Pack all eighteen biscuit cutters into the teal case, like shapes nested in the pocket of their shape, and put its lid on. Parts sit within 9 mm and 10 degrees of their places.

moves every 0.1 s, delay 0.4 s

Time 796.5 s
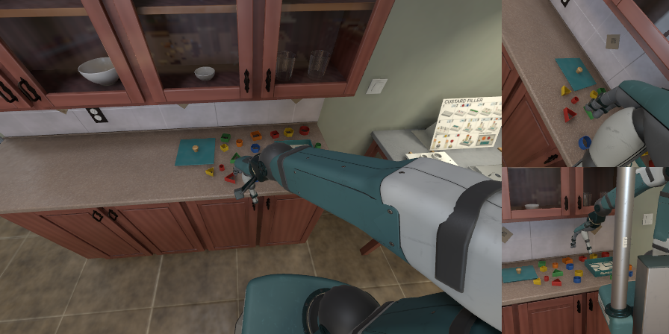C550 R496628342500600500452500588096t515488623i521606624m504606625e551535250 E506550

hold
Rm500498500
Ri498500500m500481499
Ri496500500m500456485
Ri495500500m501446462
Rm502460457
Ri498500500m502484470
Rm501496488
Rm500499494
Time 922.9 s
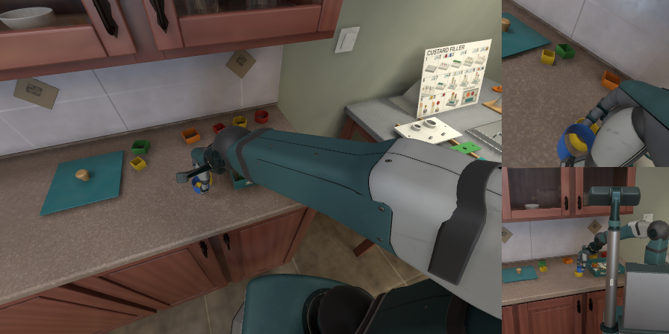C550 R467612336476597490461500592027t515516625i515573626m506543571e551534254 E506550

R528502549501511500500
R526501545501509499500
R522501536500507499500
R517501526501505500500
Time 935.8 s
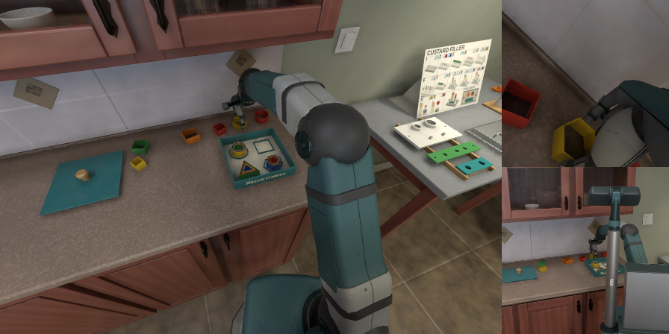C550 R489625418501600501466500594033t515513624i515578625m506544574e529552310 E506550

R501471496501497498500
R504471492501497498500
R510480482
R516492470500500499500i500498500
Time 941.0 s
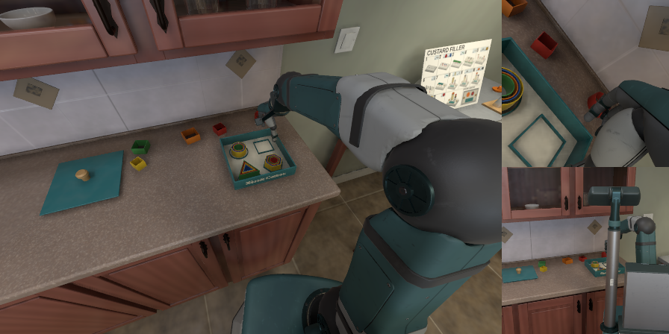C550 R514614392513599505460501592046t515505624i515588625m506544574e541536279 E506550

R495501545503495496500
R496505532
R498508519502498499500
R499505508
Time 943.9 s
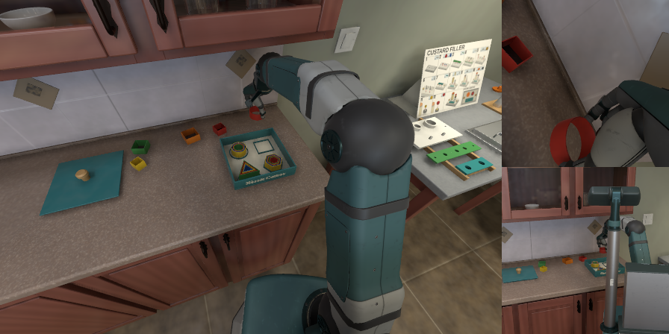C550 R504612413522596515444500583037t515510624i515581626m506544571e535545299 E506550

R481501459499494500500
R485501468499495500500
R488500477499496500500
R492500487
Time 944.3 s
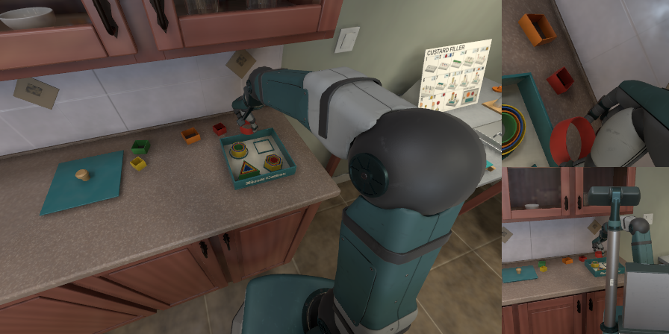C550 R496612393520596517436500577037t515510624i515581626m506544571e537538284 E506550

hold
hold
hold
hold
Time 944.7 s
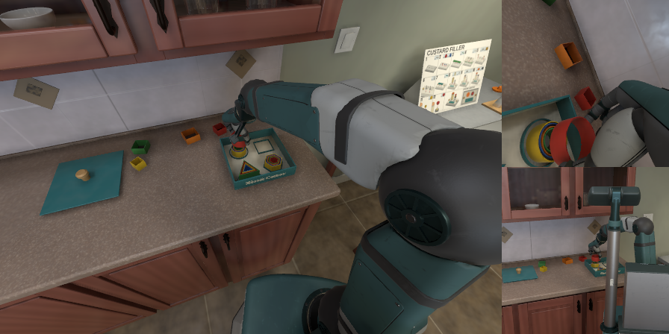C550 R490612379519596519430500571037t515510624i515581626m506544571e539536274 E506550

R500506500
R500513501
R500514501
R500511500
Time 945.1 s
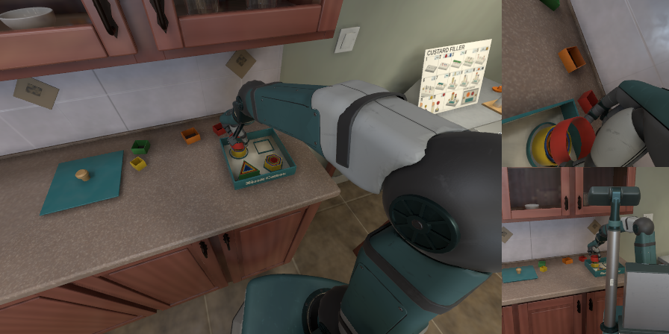C550 R489612378518597518430500571037t515510624i515581626m506544571e539536274 E506550

R500511499
R500513500
R500513500
R500511500
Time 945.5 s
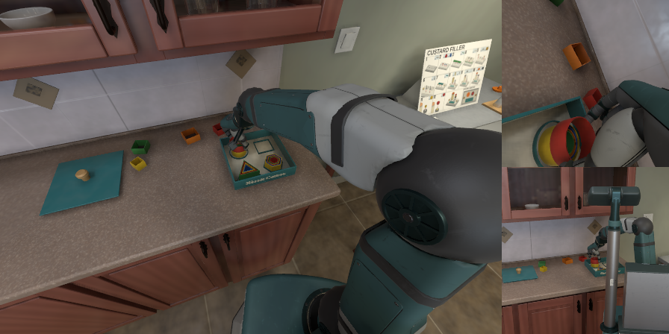C550 R489617378519597518430500571037t515510624i515581626m506544571e538536275 E506550

R500506500t500501500i500499500
R500502500t500499500i500501500
Rt500496500i500504500
Rt500497500i500503500
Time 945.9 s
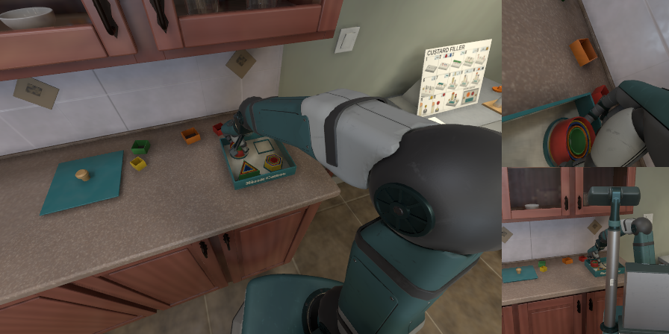C550 R489622378519597518430500571037t515510624i515581626m506544571e538536277 E506550

Rt500499500i500503500
Rm500500502
hold
Rm500500502
hold
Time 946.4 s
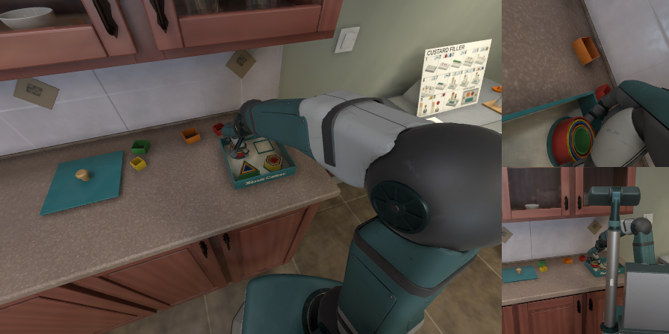C550 R489624378519597518430500571042t515508625i515585626m506544571e537536277 E506550

Rm500500501
R500498500
R500489500
R499480499t500505500i500495500
R492478498500500501500t500501500i501499500
R483481497499498501500t500501500i501499500m500500499
R470489495498496501500t500504500i500495500m500500501
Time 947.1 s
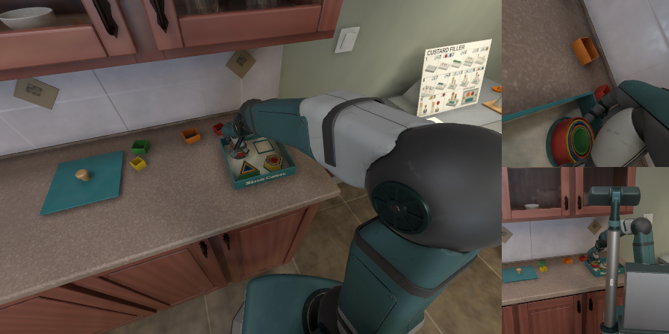C550 R489623378518597518430500571042t515508624i515586626m506544574e537536277 E506550

R459497493498496502500t500504500i500496500m500500501
R451501491497495503500i500495500
R448500490497495503500t500504500i500495500
R446500489497495503500
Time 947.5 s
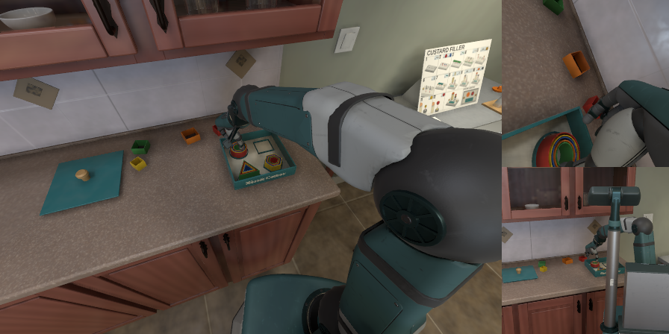C550 R484614377517597518428500570038t515510625i516584626m506544574e538536275 E506550

R446501489497495503500t500504500
R446501489497496503500t500501500i500497500m500500499
R445500489497496503500t500501500m500500498
R446500488497497503500t500501500i499500500m500500499
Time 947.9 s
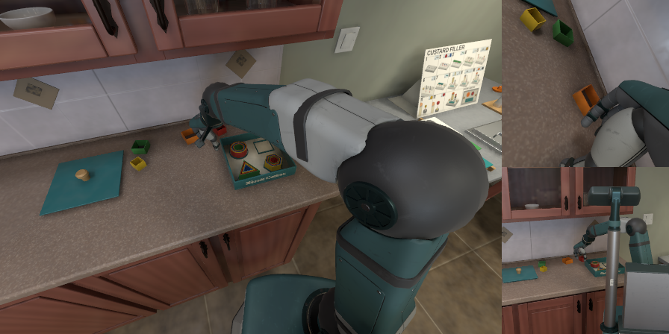C550 R463614373513598514424500565030t515515625i515577626m506544575e532538280 E506550

R446501489497497503500i500501500m500500501
R446501489497497503500m500500501
R447500489497498503500
R451500490498498503500
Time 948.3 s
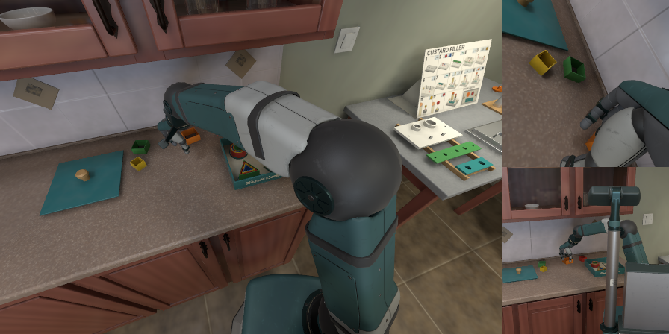C550 R441614369509599511420501560026t515517625i515574626m506543573e522542286 E506550

R458501491498498503500
R471505494
R484508496
R494507498
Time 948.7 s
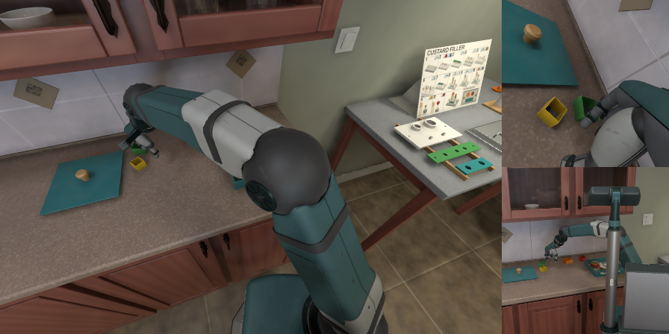C550 R418614365505600506418501557026t515518625i516575626m506543574e510549291 E506550

R498502499
hold
hold
R500508500
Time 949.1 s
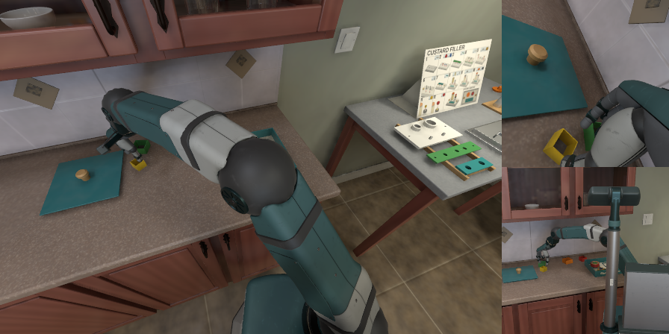C550 R407617363503600504417500555026t515518625i516575626m506543574e502555294 E506550

R500516500t500506500i500493500
R500519500499501500500t500502500i500498500
R500517500t500503499i500497499m500500499
R501511500500500500500t500505500i500494500m500501500
Rt500504500i500495500m500500501
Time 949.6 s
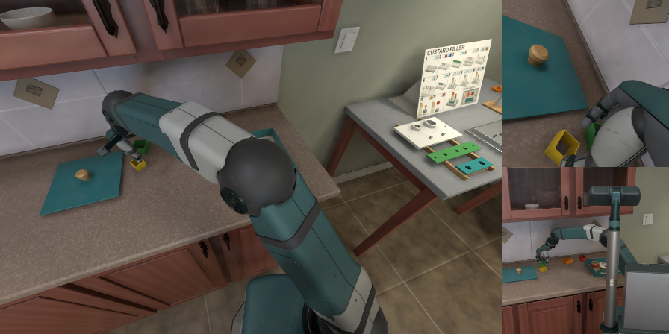C550 R407618363503600505417500555026t515518625i516575626m506543574e501555294 E506550

Rt500504500i500496500m500500501
Rt500501499
R500498500m500500498
R500488500t500501500
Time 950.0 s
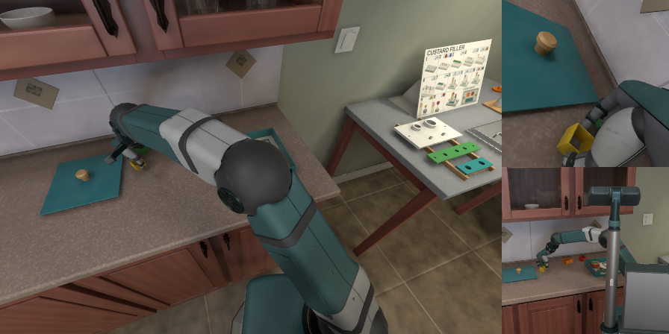C550 R407625363503600504417500556019t515523624i516570625m506544574e501556294 E506550

R501477500t500502500i500497499m500500498
R503471500
R507471501
R519481504500502500500
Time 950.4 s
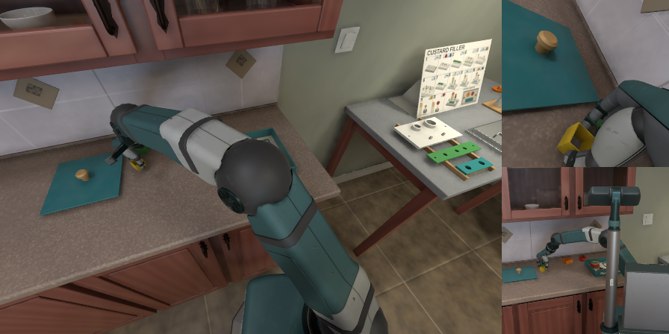C550 R407625363503600504417500556017t515524624i516568626m506544574e501556294 E506550

R531491507500504500500
R543498509500506500500
R550500511500507500500
R554500512500508499500
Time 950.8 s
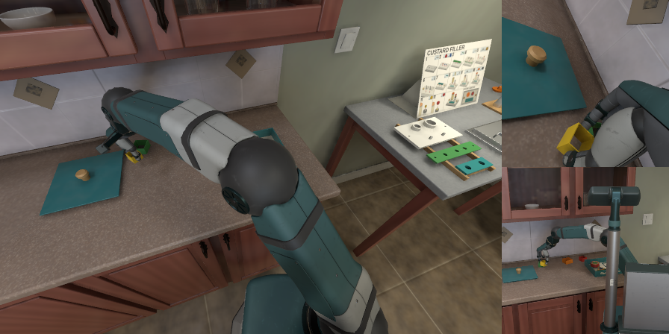C550 R408614363503600504417500556017t515523624i516567625m506544572e503554293 E506550

R554500512500508499500
R554500512500508499500
R555500513500509499500
R555500513500510500500
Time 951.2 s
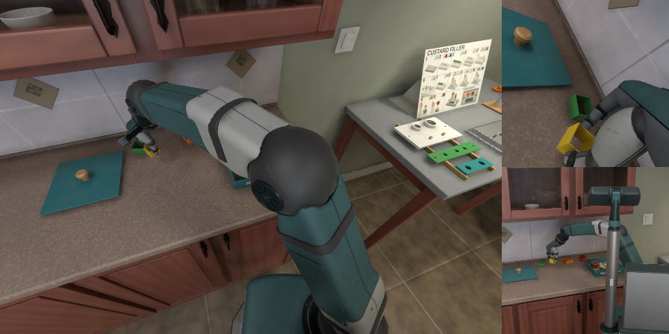C550 R425612366503600504422499563017t515523624i516567625m506544572e513547290 E506550

R554501513499510499500
R555500513499510499500
R555500513500510499500
R556500513500511500500
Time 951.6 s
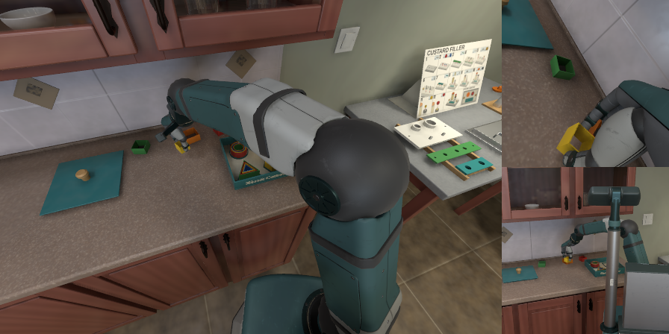C550 R448612371503600504430499572017t515523624i516567625m506544572e525541285 E506550

R556500514500511499500
R555500514500511499500
R555500513500511499500
R554500512500511499500
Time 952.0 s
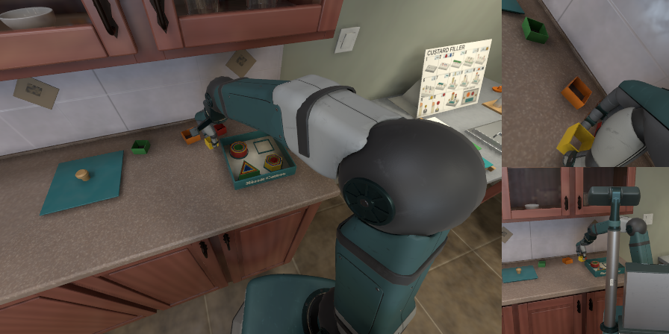C550 R470612376504600503442500581017t515523624i516567625m506544572e533538280 E506550

R550500512500511499500
R541500510500509500500
R530500508500506499500
R517500504500503499500
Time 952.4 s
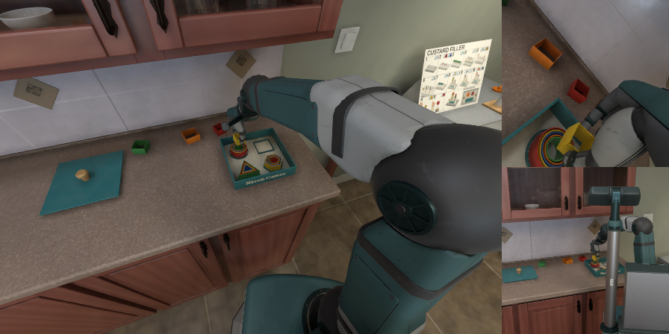C550 R493613381504600502456500590017t515523624i516567625m506544572e539536276 E506550

hold
R503500501
hold
hold
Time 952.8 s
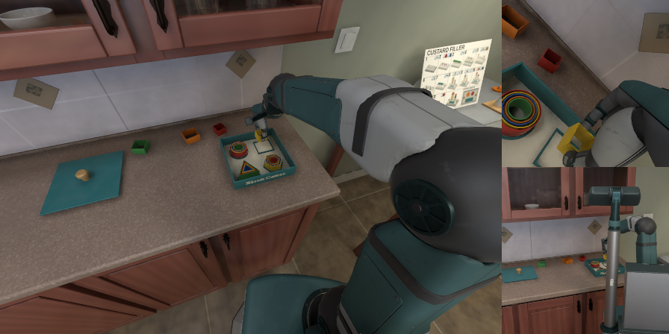C550 R509613384505600502468500595017t515523624i516567625m506544572e542536275 E506550

R500500500
R500503500
R499510501
R499516501
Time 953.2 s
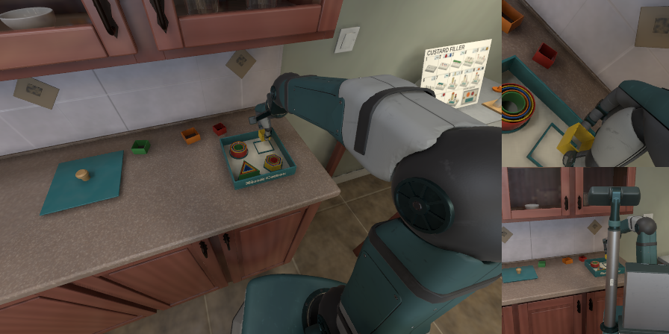C550 R511613385505600502469500595017t515523624i516567625m506544572e542536275 E506550

R500520501500501500500
R500519500
R500517500
R500511500500500500500t500501500i500499500
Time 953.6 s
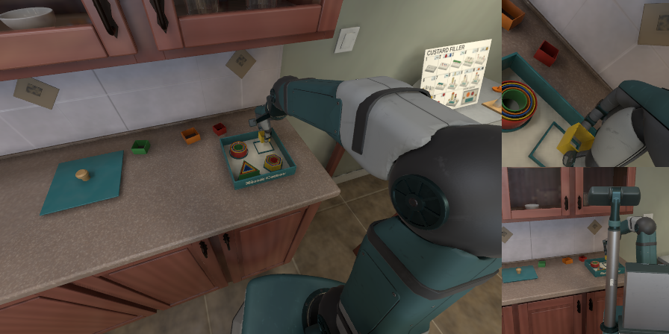C550 R511616385505600502469500595017t515523624i516567625m506544572e542536276 E506550

Rt500501500i500499500
Rt500498500i500502500
R500500500t500497500i500503500
hold
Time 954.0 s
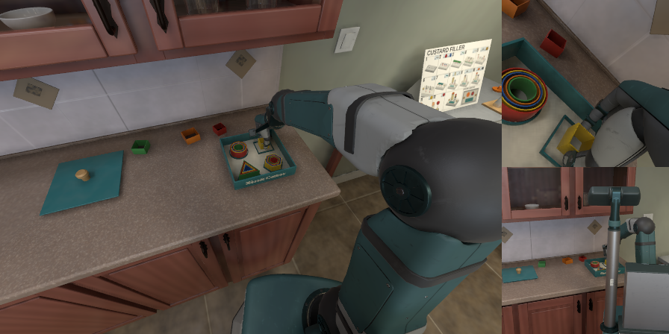C550 R511623385505600501469500595017t515523624i516567625m506544572e541536279 E506550

Rt500499500i500503500m500500501
hold
Rm500500502
hold
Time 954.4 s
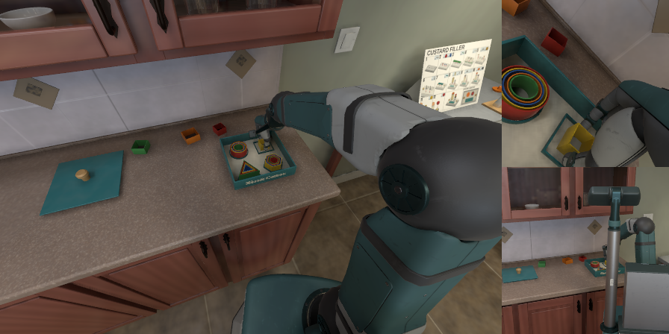C550 R511624385505600501469500595020t515521624i516569625m506544572e541537279 E506550

Ri499501500
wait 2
R500489500
R499479500
R494476503501498500500
R486480508501496499500t500495500i500506500
R474489514500493498500
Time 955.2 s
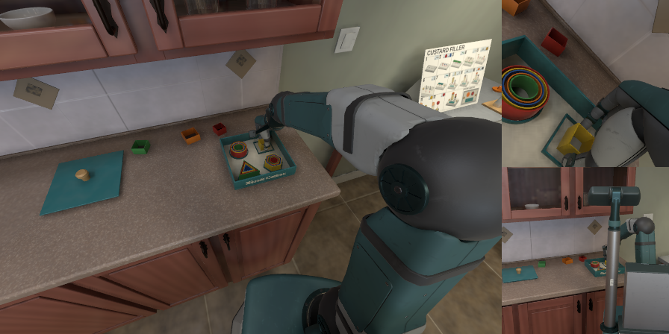C550 R511624385505600501469500595023t515520624i515573625m506543574e541537279 E506550

R464497518501490497500
R457501522501489497500
R453501524502488497500
R451501524502488497500
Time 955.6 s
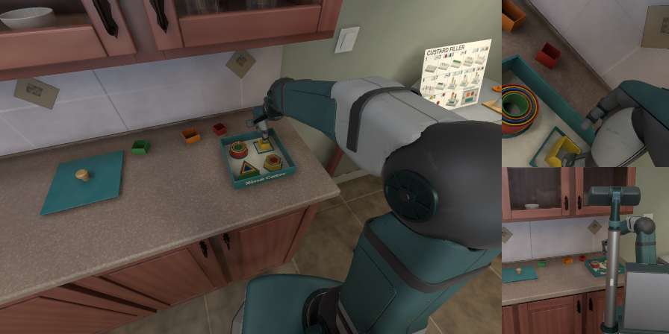C550 R508615387505600502466499594024t515519624i515574625m506544574e541536278 E506550

R452501523503489498500
R456501521503490498500
R462502518502492498500
R474506512501495499500
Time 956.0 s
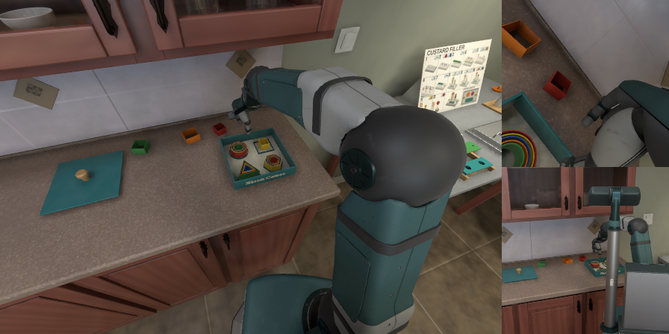C550 R491614396509599504452501588030t515516624i515578625m506544574e534540290 E506550

R485509506501497500500
R493506502
hold
hold
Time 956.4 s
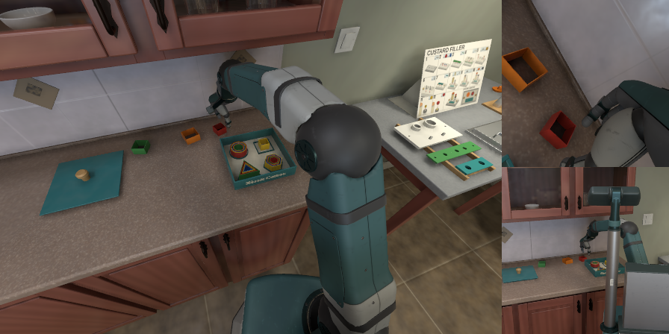C550 R475615404512599508440501580030t515516624i515579625m506544574e525548302 E506550

hold
R500507500
R501515500t500507500i500494500
R501519500i500489500
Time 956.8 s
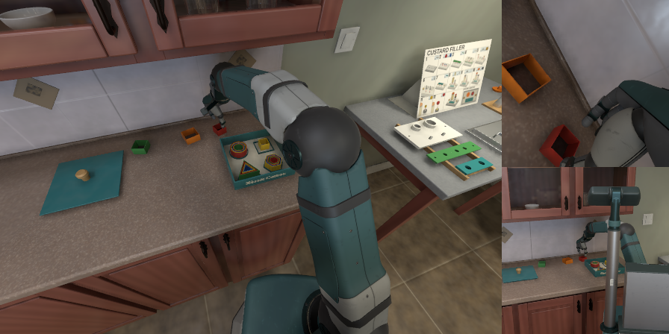C550 R469617407513599509437500578030t515516624i515579625m506544574e523550304 E506550

R500517500i500495500
R500510500t500504500i500494500
Rt500502500i500497500
Rm500500498
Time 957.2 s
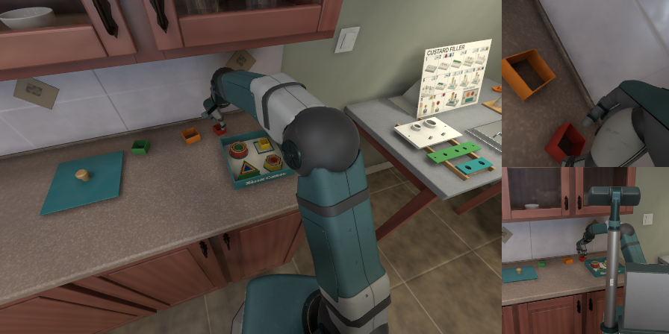C550 R469621407512599510438500578025t515519624i515575625m506544574e523551304 E506550

hold
R500501500m500500498
R500501500499503502500
R501500501497507504500
R502500501496510506500
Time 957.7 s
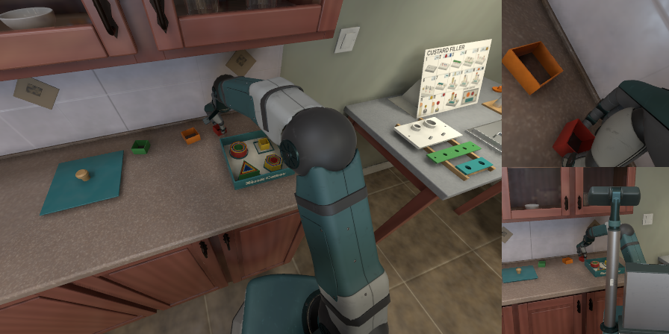C550 R469625407512599510438500578021t515521625i515571626m506544573e523551305 E506550

R502500501495513508500
R502500501495514509500
R501501501496514509500
R501500501496514509500
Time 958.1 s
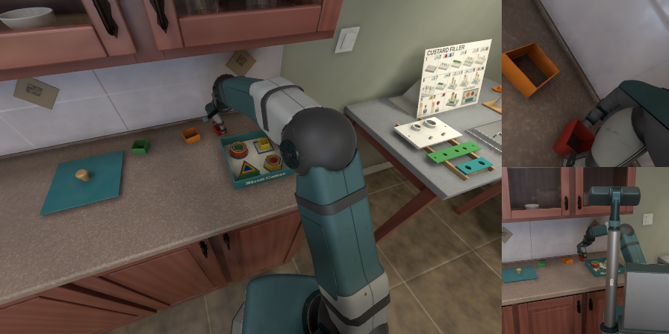C550 R469625407509599506443500582022t515521625i515571626m506544572e523551305 E506550

R502500501496513508500
R502499501498509506500
R501496500499505504500
R500490499501499499500
